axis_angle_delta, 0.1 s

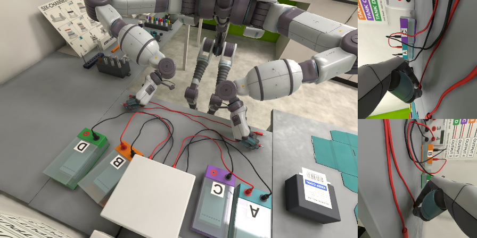R 713 -294 26, 19 -80 -57, 98 19 7, 0, tips 21 46 153, 24 72 155, 9 54 80. L 716 313 25, -3 82 -58, -100 -7 -6, 0, tips 21 -46 152, 24 -72 154, 9 -55 79. Base. Camera 1173 101 632, -60 -17 -78, -33 94 4

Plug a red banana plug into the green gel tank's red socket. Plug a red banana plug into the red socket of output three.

right position: 0.0 0.0 0.4; rotation: -0.71 0.29 -0.64 0.1; thumb: 0.2 1.5 -0.5; index: 0.2 -1.5 -0.5; middle: 0.0 0.1 -0.1
left position: 0.0 -0.1 0.4; thumb: 0.2 -1.3 -0.4; index: 0.2 1.3 -0.4; middle: 0.0 -0.1 -0.1
base: 0.0 0.0 0.0
